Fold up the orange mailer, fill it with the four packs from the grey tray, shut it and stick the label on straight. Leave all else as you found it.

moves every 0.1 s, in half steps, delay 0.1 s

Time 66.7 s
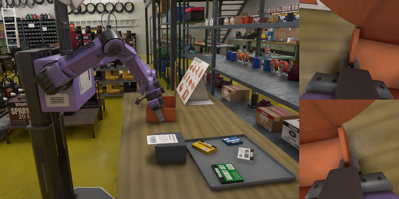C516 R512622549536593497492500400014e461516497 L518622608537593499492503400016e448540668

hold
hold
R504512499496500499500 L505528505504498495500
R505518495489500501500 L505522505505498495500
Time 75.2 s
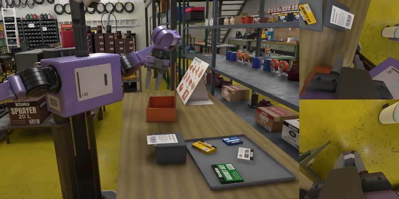C516 R364590374500600500401500515033e323565442 L499564491476596483404474487033e529519583

R504498501 B502500495
B500500505
B499500513
B499500522
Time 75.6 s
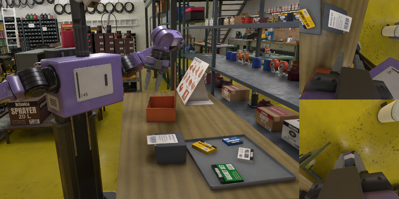C516 R361590375500600500402500518033e322565443 L498565489476596483404474489033e531519579

R502500501 B499500529
L502500501 B498500536
R504498501 B498499542
R502498501 L501498502 B498499549
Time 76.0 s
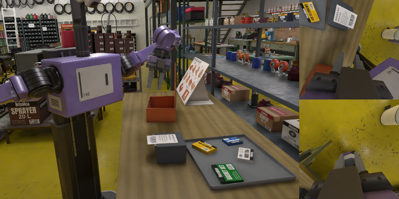C516 R374590372500600500400500510033e329565436 L502565496478596481405474481033e527519589

B498499555
R502500499 L501500502 B497499561
B497499566
B497499571
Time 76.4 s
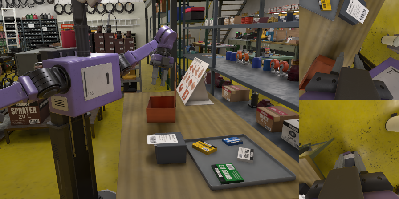C516 R401590368500600500400500493033e346565425 L507564512481596478410474466033e517519608

B497499575
B496499578
R501500502 B496499580
B497499582
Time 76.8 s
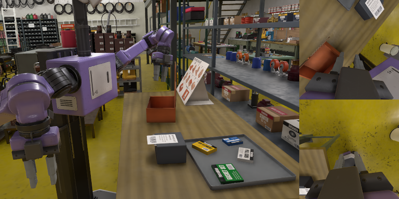C516 R438590371500600500404500471033e372565414 L509564536486596474419474447033e497519631

B497499584
B497499585
L499500502 B497499584
B497499583
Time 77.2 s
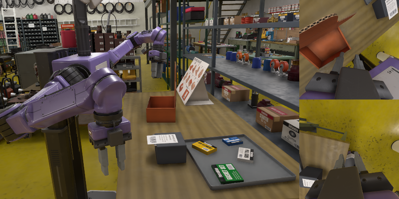C516 R478590385500600500414500448033e403565409 L505564561493596472435474428033e470519651

B496499582
B497499580
B497499576
B497499573
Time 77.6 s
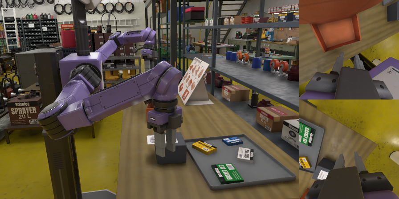C516 R512590407500600500430500429033e434565412 L495564585500596471455474415033e439519663

B497499568
B498499563
R499498498 L501500498 B498499558
B498499553
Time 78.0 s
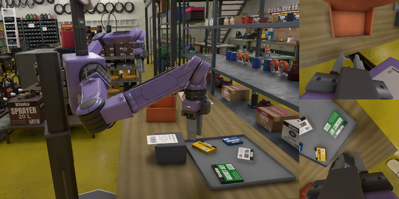C516 R536590431500600500446500416033e458565420 L483564602506596471473474407033e412519667

B499499546
B499499539
B499499533
B499499526
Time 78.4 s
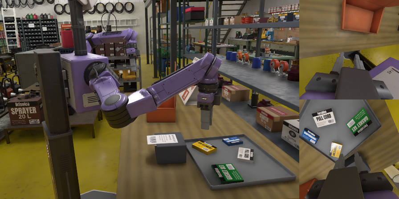C516 R549590450500600500458500409033e473565429 L473564612510596473487474404033e393519666

R499500498 B500499517
L502500499 B500499509
R499502496 L502500499
hold
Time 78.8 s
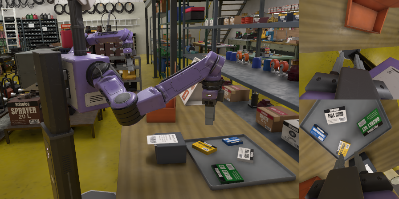C516 R553590458500600500463500407033e479565433 L468564616512596473492474404033e386519665

hold
hold
R499498502
hold
hold
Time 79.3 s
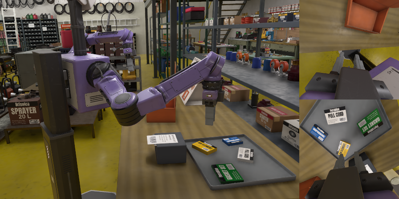C516 R553590458500600500463500407033e479565433 L469564616512596473492474404033e386519665

hold
R497506510500516500539 L532524513 B500500500
R496514522500534500500 L563548526
R494526529500548500500 L590568536
R495536532500552500500 L599574539e578528497
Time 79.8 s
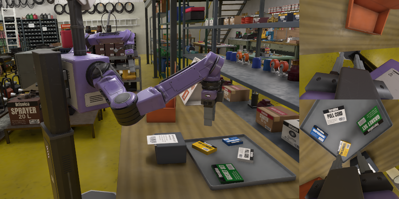C516 R553591459500600500456500410063e479565433 L473568617512596473492474404033e390520665

R495552534500550500500 L599576539e580536496
R493566533502546501500 L597574538
R492578535502544501500 L597574538
R495582534500542500500e494514500 L592570536
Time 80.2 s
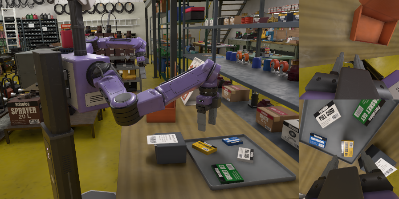C516 R552599465500600500432500427072e478565432 L489580624511596473492474404033e403525665

R497560524500530500500e496512501 L566550525
R499532512e498510501 L535526514
hold
hold
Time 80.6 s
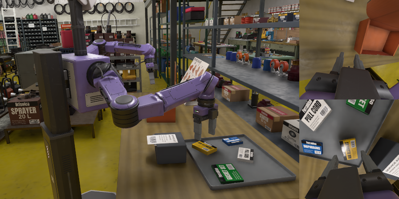C516 R552610470500600500419500442072e477567433 L502590629511596473492474404033e414529662

hold
R500500500
hold
hold
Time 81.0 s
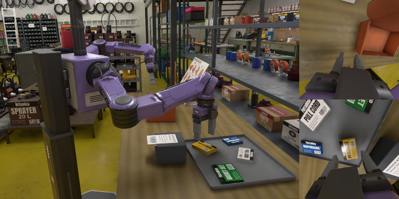C516 R551610470500600500419500442072e477567433 L502590629512596473492474404033e414530662

R498498501
L500498500
hold
hold
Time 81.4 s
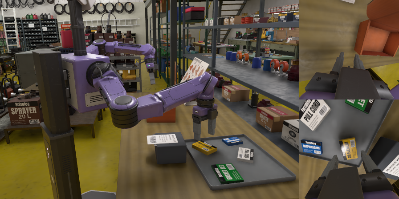C516 R551610470500600500419500442072e477567433 L502590629512596473492474404033e414529662

hold
R503526497
R504554495500498500500
R504568495
R501562496
